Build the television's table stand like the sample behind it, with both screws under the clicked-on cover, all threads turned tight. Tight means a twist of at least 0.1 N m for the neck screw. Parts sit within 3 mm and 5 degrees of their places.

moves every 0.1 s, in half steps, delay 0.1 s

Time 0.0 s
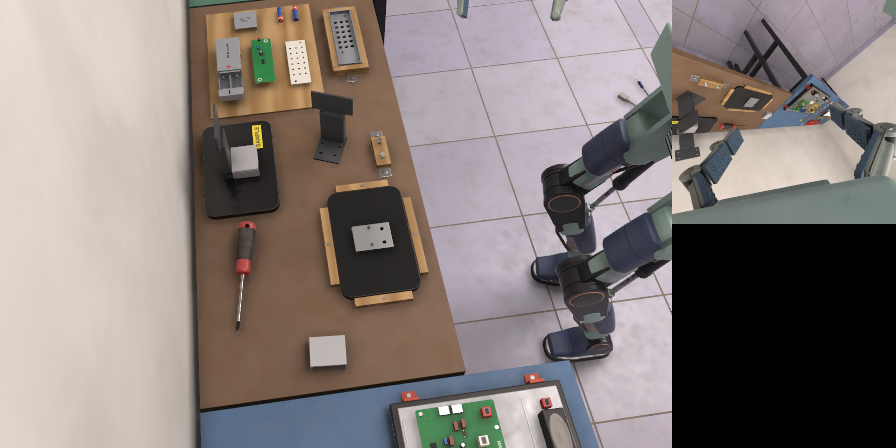C558 R563680461486563424589475463138e629581475

hold
R496502498502496506500
R492504494508488516500
R486508486515476531500
R478512479522464549500
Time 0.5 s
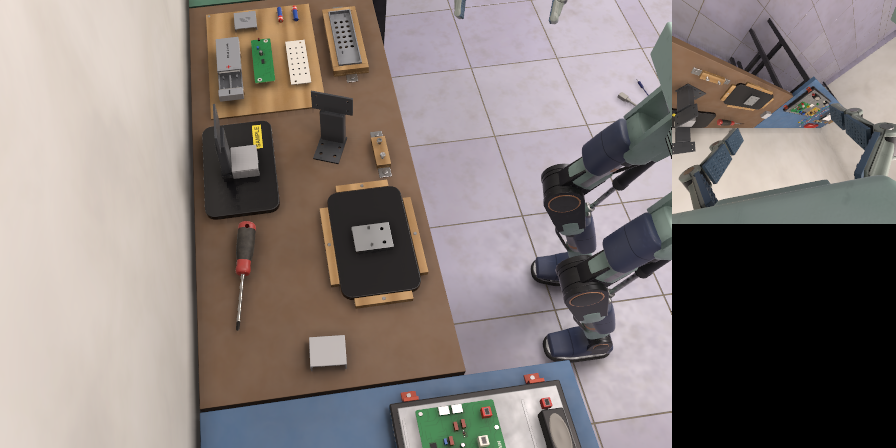C558 R561681459485566426595489471138e630580474

R471518474529454561500
R467520473536446569500
R464520472540442568500
R463520474542440567500
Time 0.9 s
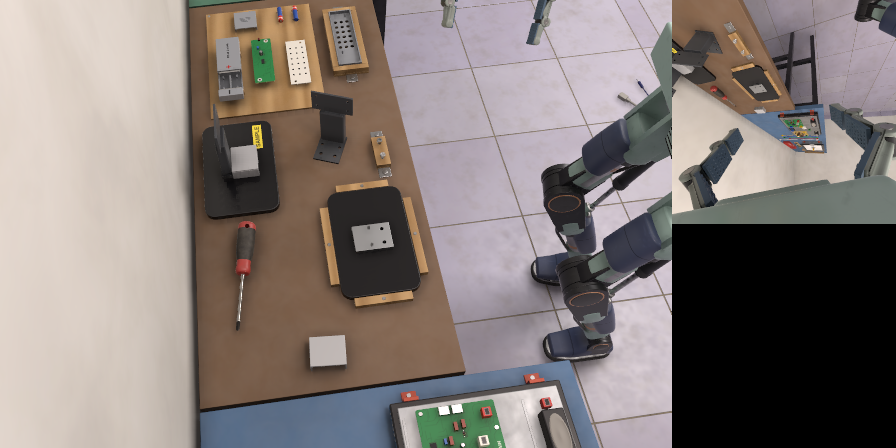C558 R555684454478573435594533506138e632579470

R463520476543438565500
R465522479545436561460
R462522482547436557460
R462524482550434555460
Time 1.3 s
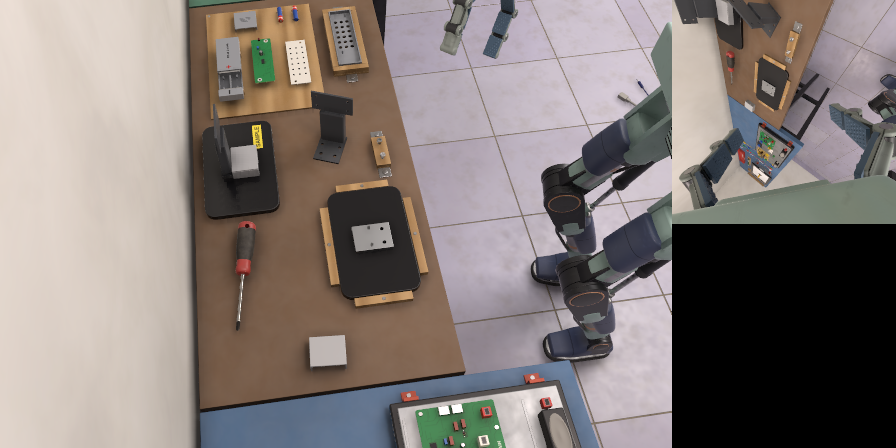C558 R547689449469580449554559560135e634577466

R462524485552434551460
R463524486553432549460
R463524489555432545460
R462526492558432543470
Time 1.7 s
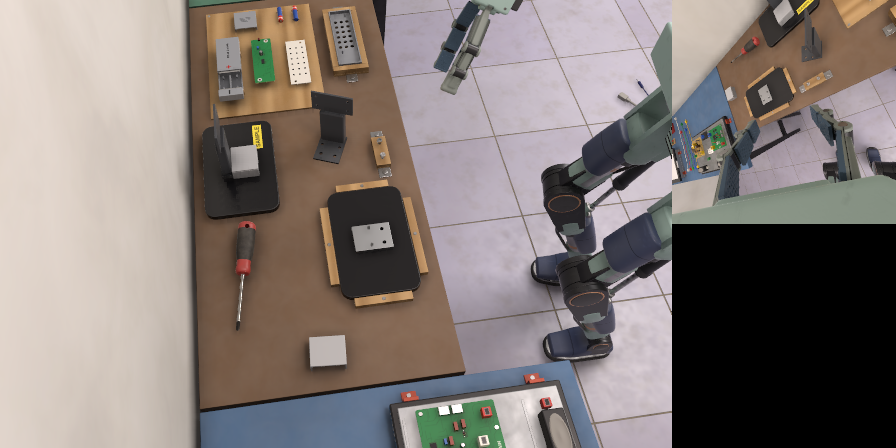C558 R539694445460584463494537593082e633578465

R462526492560430539500
R463526496562430535500
R463528499565430532500
R463528499564432528500
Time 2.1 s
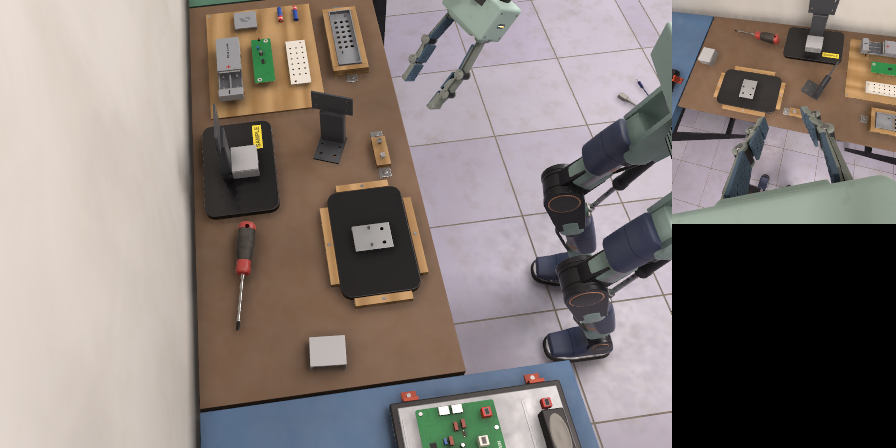C558 R530700444451584479442486580059e628579465

R463530502566432524500
R461532506569432521500
R461532509569434518500
R462530513571438517500
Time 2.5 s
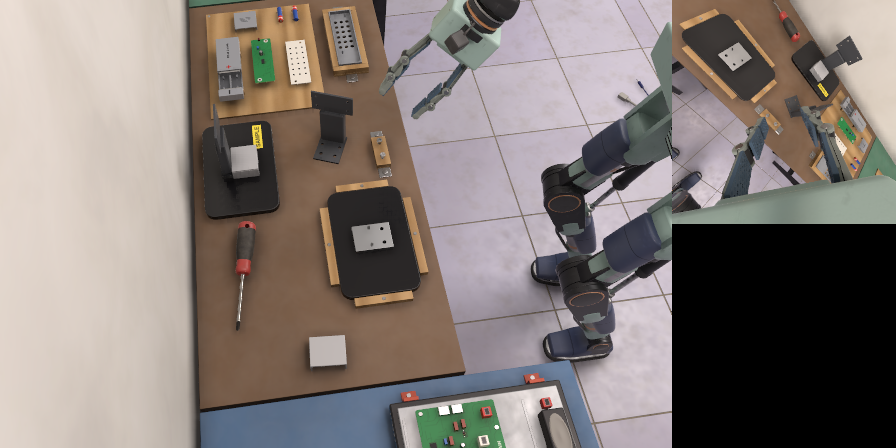C558 R522707445443582494419445523059e619582457

R463532518573440513500
R460534520574440509500e459540399
R458536524576440505500
R457536530579442502500
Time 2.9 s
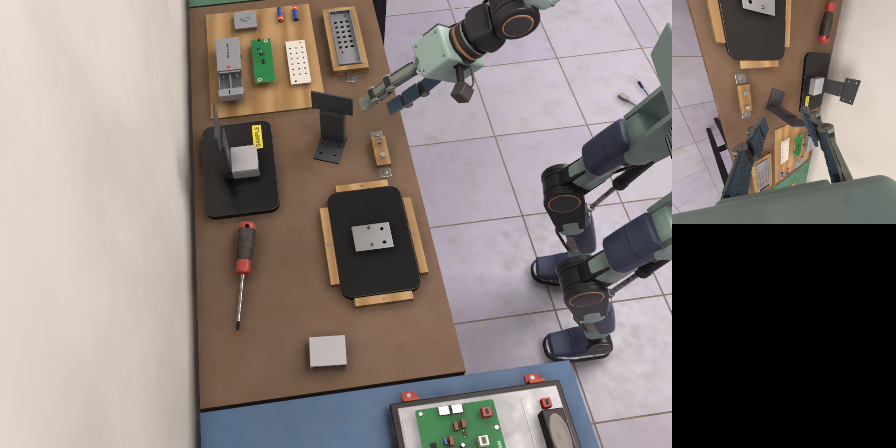C558 R512716449435575510433449446059e608592432

R459534529578446501500
R460532527574452499500
R468526524560462497500
R478518518543474499500
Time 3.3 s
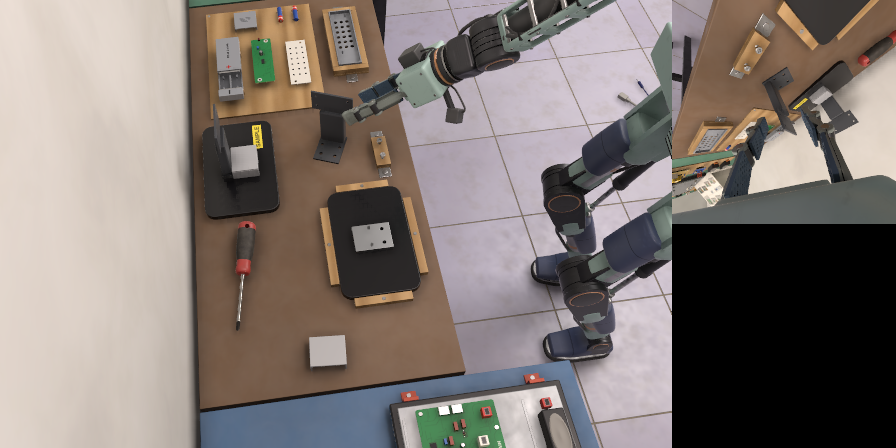C558 R503722454429567522462490408059e602608410

R487510513524486501500
R495506507508496501500
hold
R501500502
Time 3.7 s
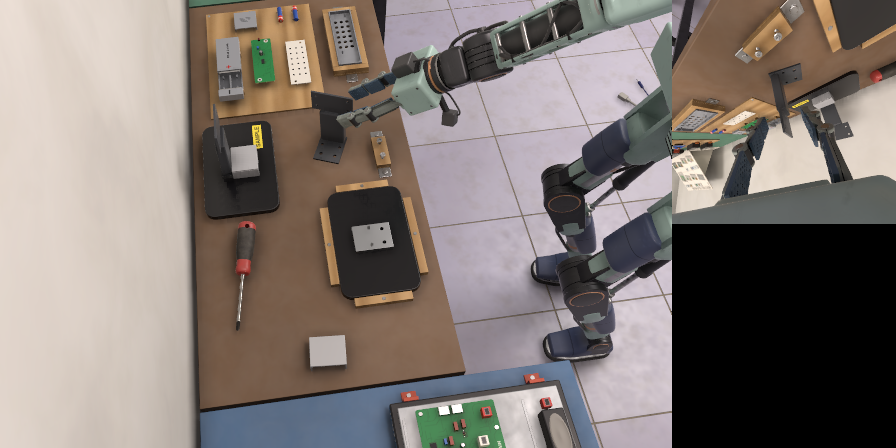C558 R501724455427564524468500405059e601613405

hold
hold
R497512503500498500500
R491526505e479516509
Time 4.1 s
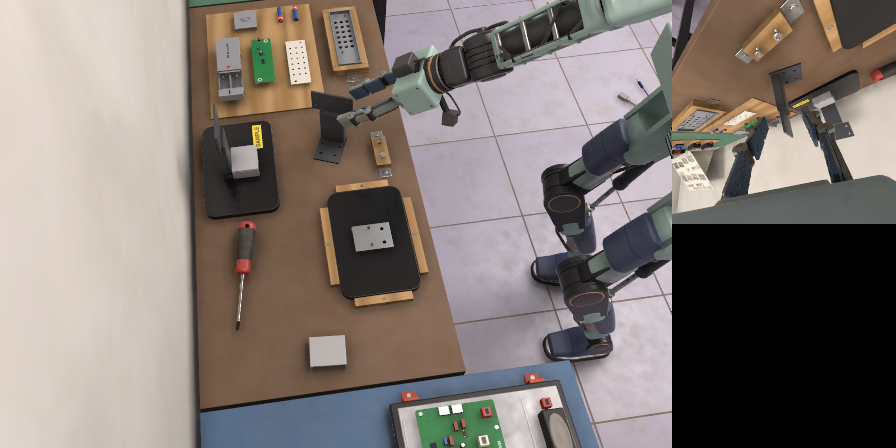C558 R501724455427564524468500405059e600614405

R484544508502496499500
R475554510502494499500
R470552511500494500500
R468542511
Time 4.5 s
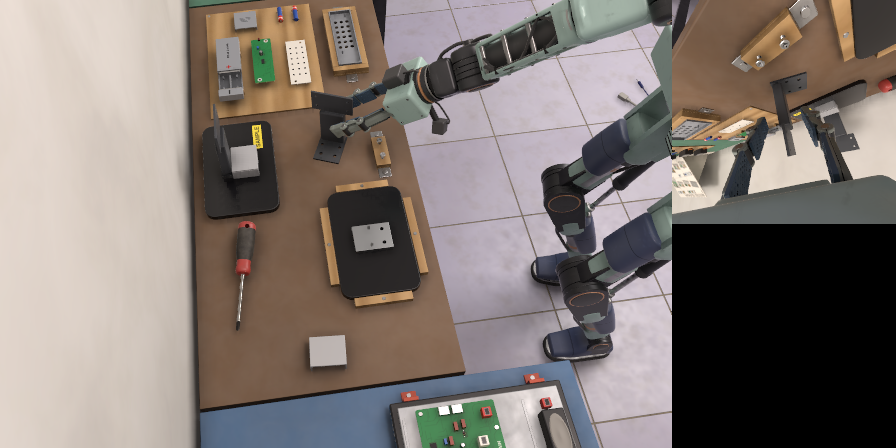C558 R497734457427564523471501404059e594620407

R474528509
R484516506
R493506504
hold
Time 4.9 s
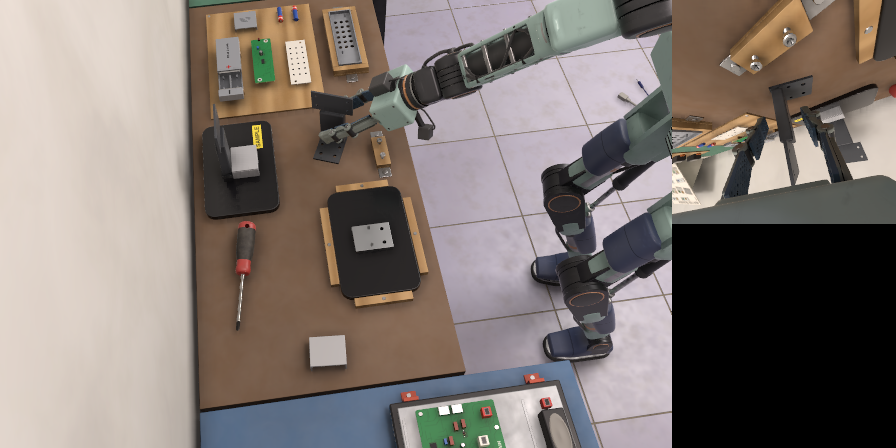C558 R492739459426564522472500404059e588627410

hold
hold
R500500500500500500460
R500500500500500500460
R500500500500500500460
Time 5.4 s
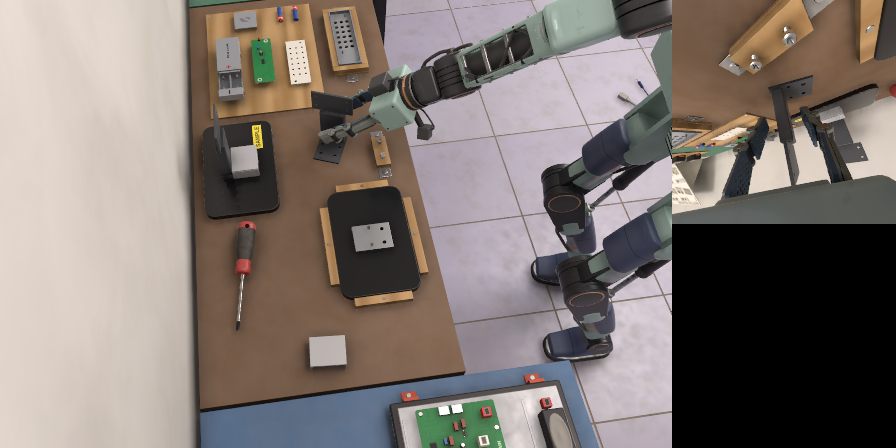C558 R492739459426564522472500404053e588627410

R500500500500500500460
R500500500500500500465
hold
R500500500
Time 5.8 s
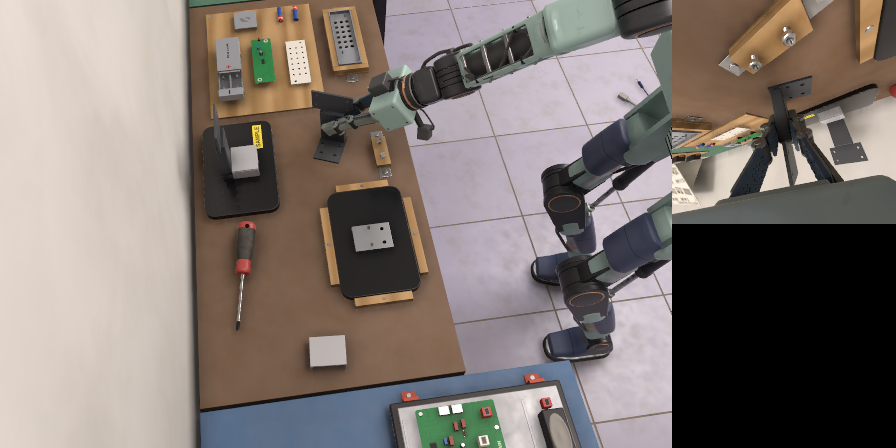C558 R492739459426564522472500404017e588627410

hold
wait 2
R500488500
R502476499497502500500
R501464492484508500500
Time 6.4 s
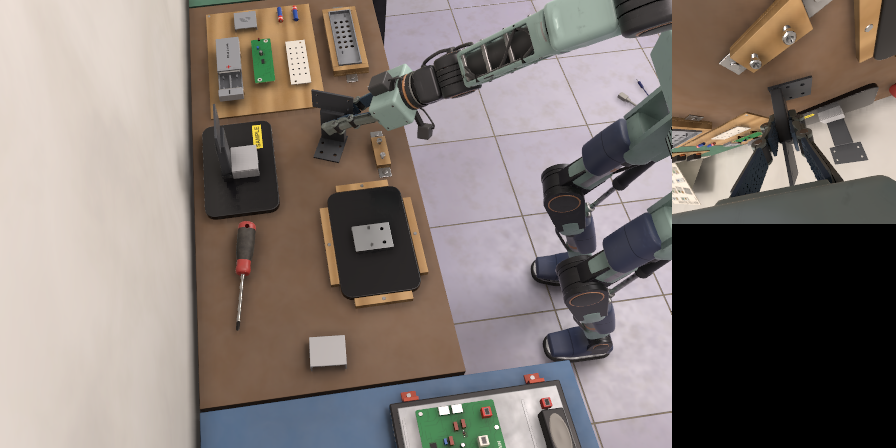C558 R492737459427565522471500404017e589625410

R503460485469518500500
R507468476449534498500
R511480466432548496500
R510488461424556492500
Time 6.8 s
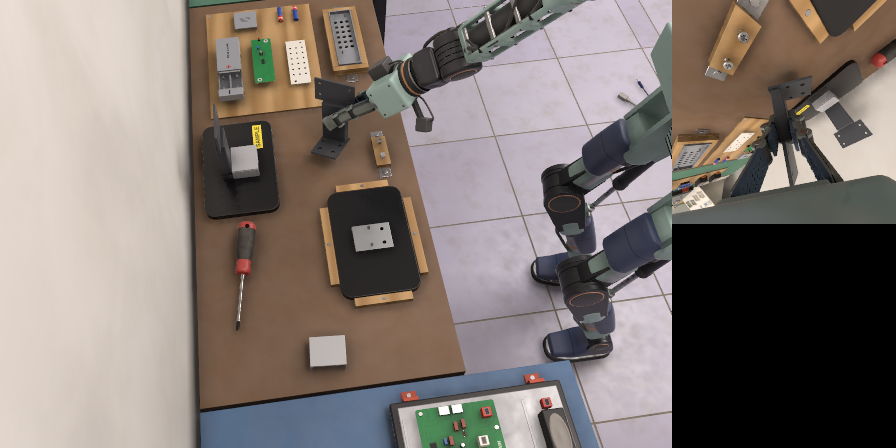C558 R493731455431571516454474415017e591614420

R508490460421560489500
R509492457422564487500
R510496456424566482500
R510498458427568480500
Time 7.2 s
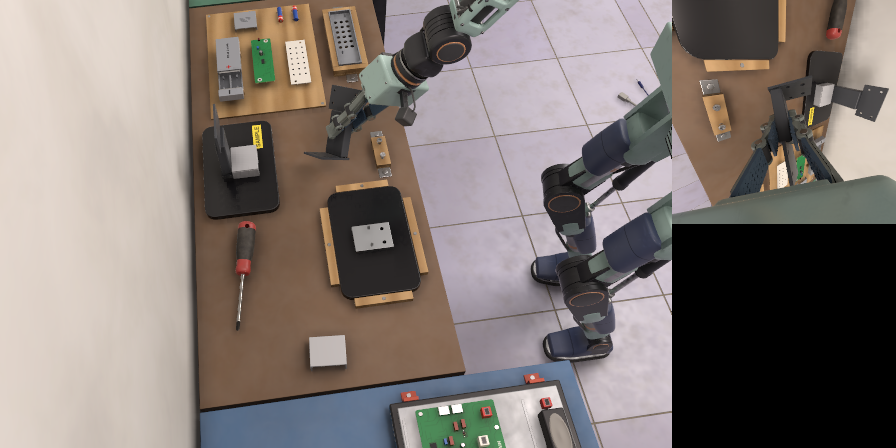C558 R496730446442582501422445471017e591605443

R510496458428570476500
R511496457432570471500e493508542
R511496457435572468500
R511494457440572464500
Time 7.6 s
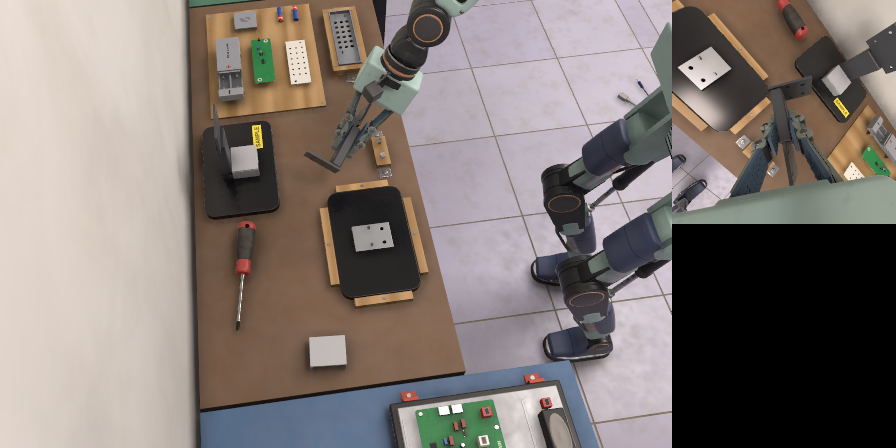C558 R498730435457588481418471548017e590605456

R512492461443574459500
R514486460446574456500
R514484460450572455500
R513482459454572450500
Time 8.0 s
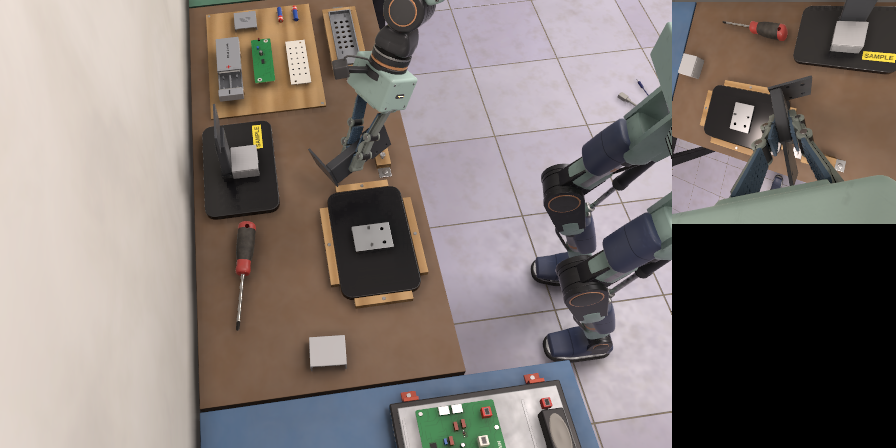C558 R501727428470589466450516585017e588607455

R510484458456572446500
R509484457459572441500
R507486455462570438500
R505492452466570437500
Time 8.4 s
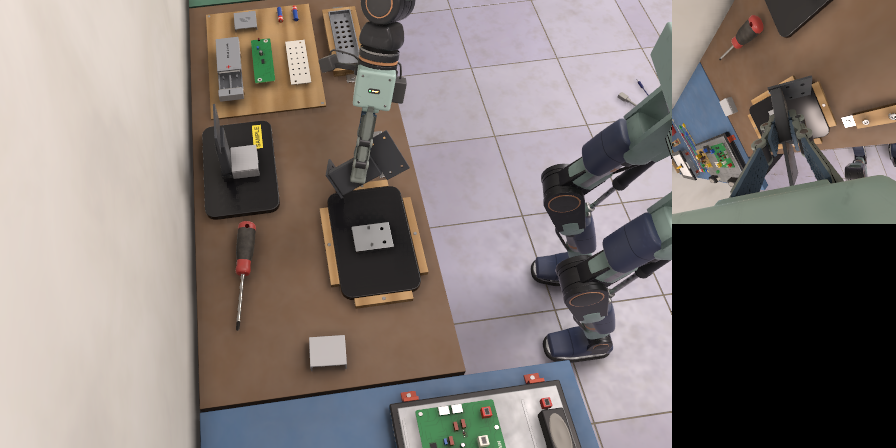C558 R503724417488584447522554581017e583613452

R502498449470568432500
R499504449473564429500
R497510448473564426500
R495514447477560428500
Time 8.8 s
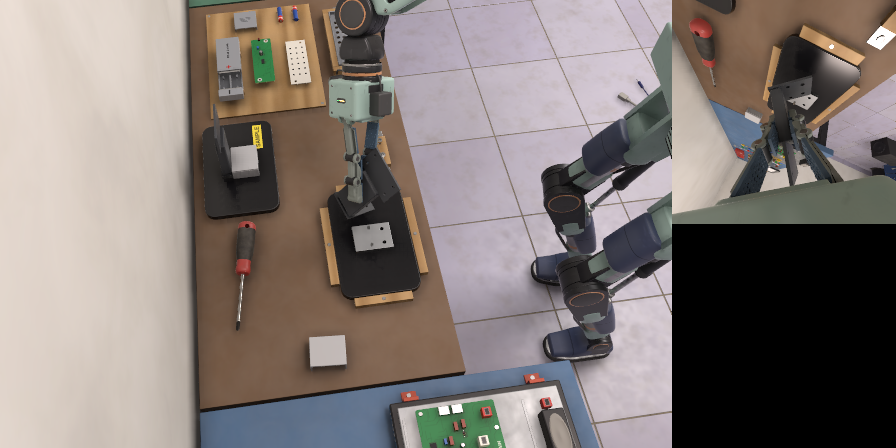C558 R503724405502574433581538544017e576625450

R494516448481552430500
R495514460487538446500
R497510474492526465500
R500502490497512484500
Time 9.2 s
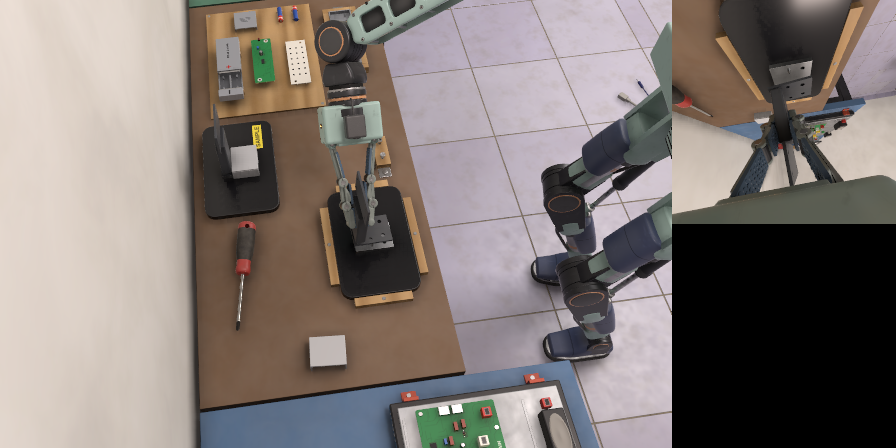C558 R502728397509565425599505516017e572637449

R500498497
hold
R500498500500500500500
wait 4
R501504507
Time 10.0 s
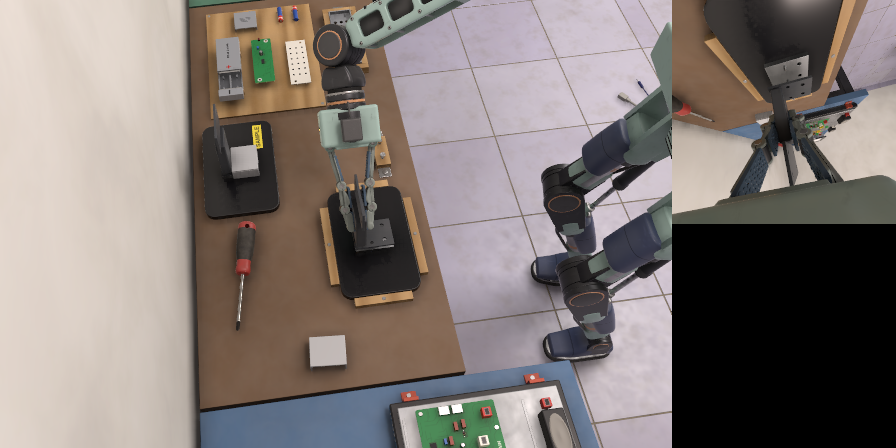C558 R502728396510564424599501513017e572639449

R502512512499502498500
R501518514
R502520512
R501520507
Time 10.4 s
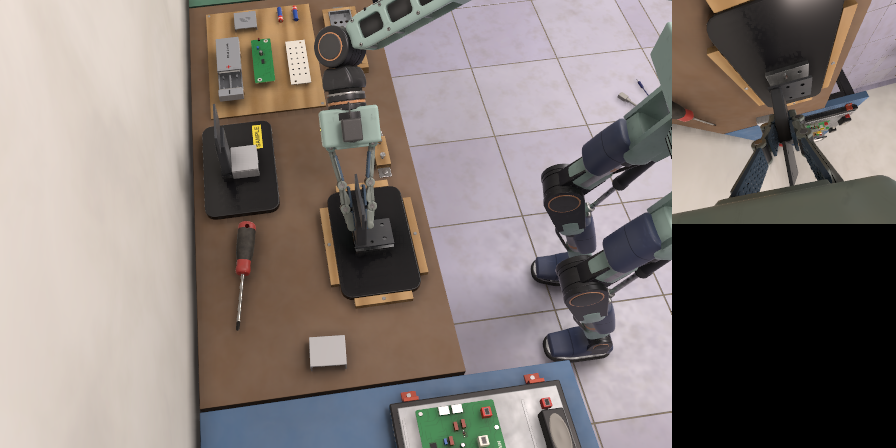C558 R502731398510564424599500512017e571640450

R500518503
R500512500
R500510500
hold
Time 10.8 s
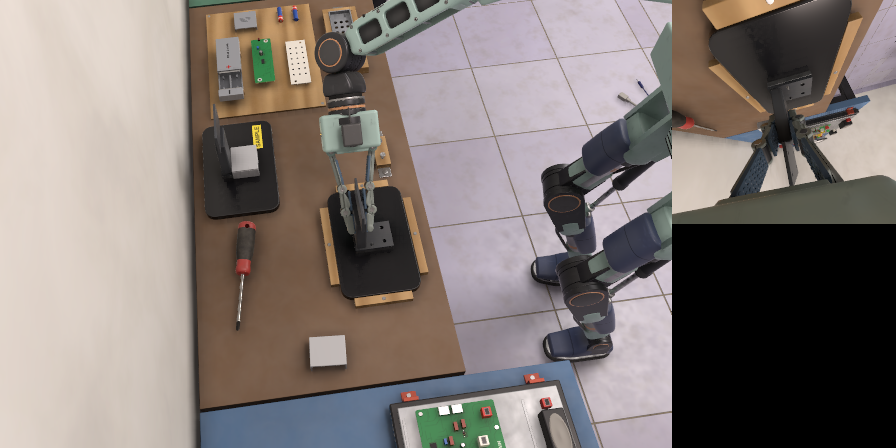C558 R502734399510564424599500512017e570643451

hold
R500500500
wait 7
R500500500500500500526
hold
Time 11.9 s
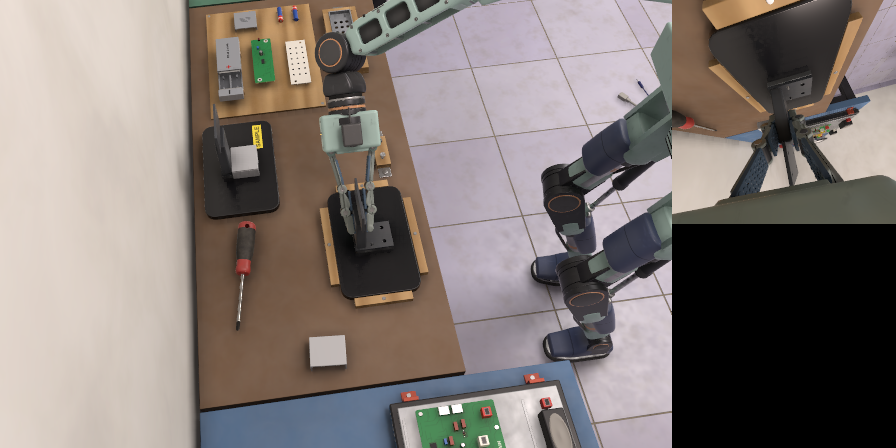C558 R502734399509564424599500512017e570643451

hold
hold
hold
hold
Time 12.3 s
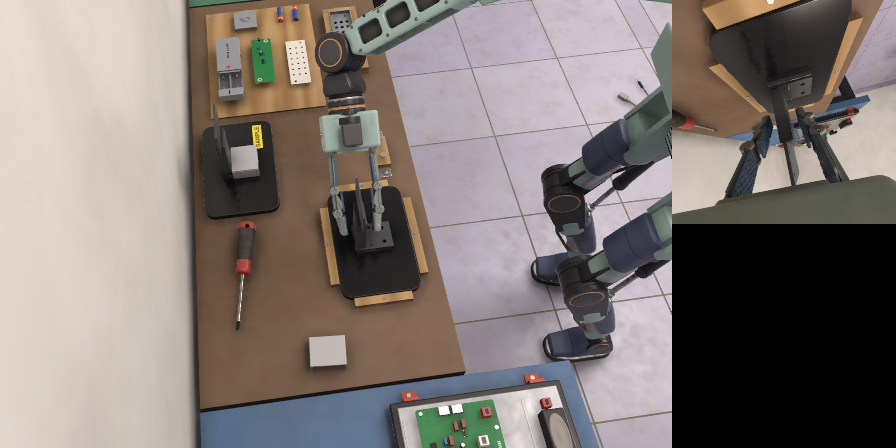C558 R502734399509564424599500512043e570643451

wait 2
R499494506
R498488517501500502500
R495482532504496505500
R494480546507490512500
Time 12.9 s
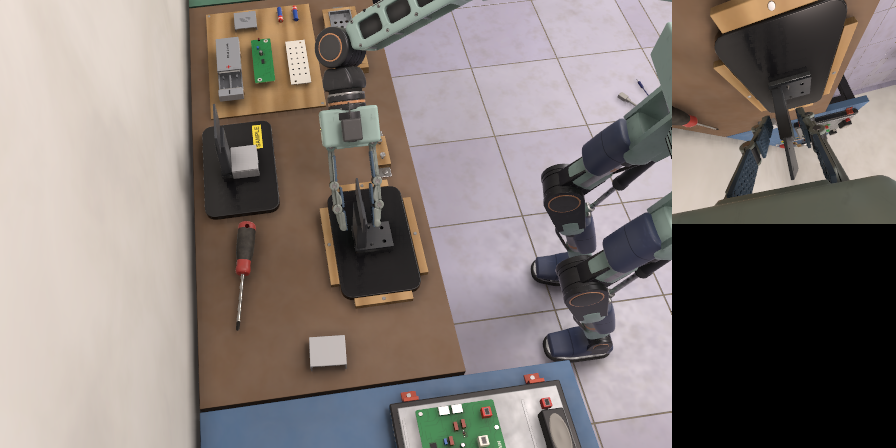C558 R502733401509564424599501513043e571642451

R493488568516476526500
R496498581525460539481
R508506582531446547500
R522510578536438550500
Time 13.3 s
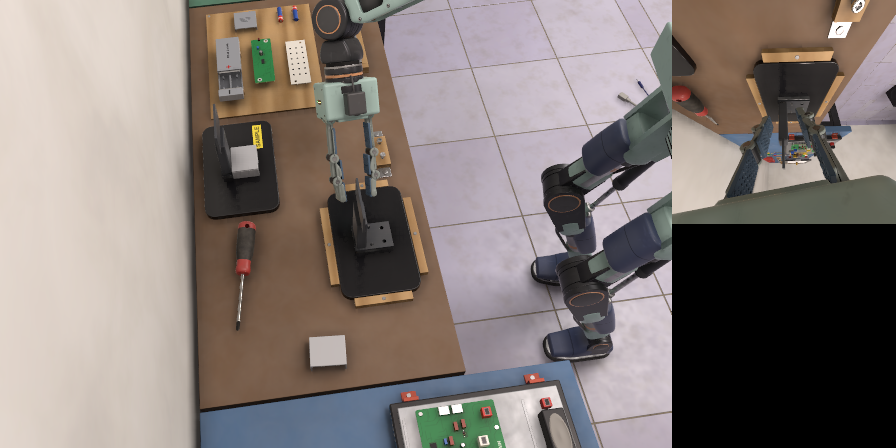C558 R502731419509579439588523542035e573634453

R533512569539432548500
R538510562540428542500
R534512557539424535500
R531512557541422528500
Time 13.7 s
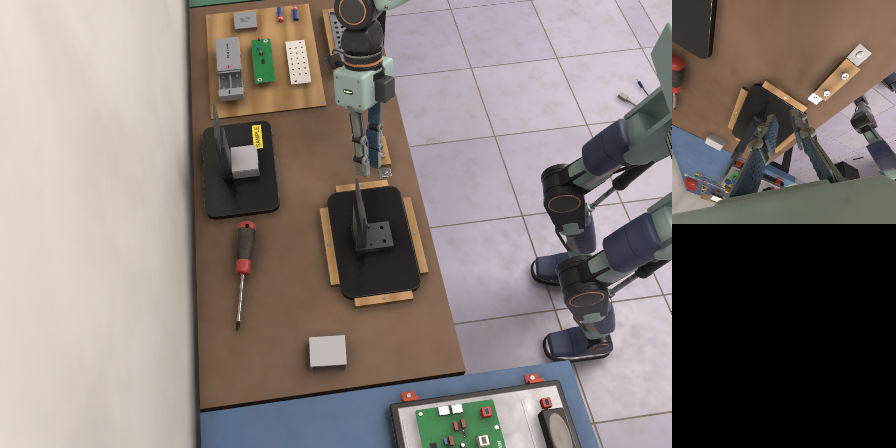C558 R508733431504593464550529581024e578623449

R526512557541424521500e523470455
R521510550537430516500
R516508539529446510500
R512504524519464505500
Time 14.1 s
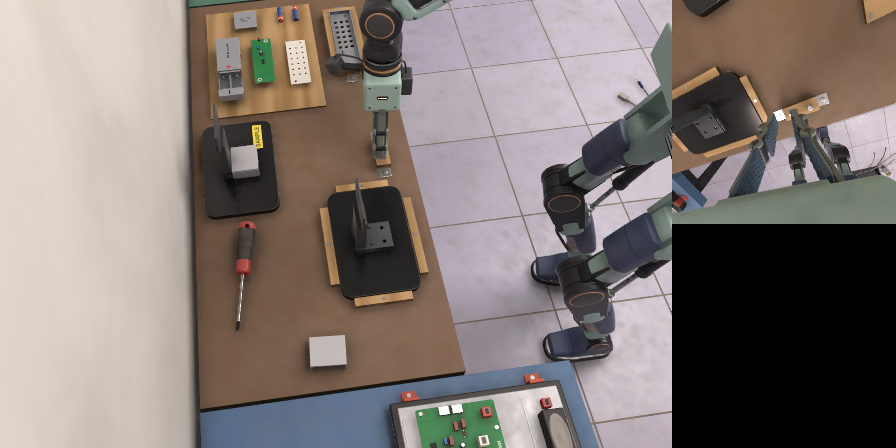C558 R514736444500600495493505600024e584614440

R506504511511482501500
hold
hold
R500500500
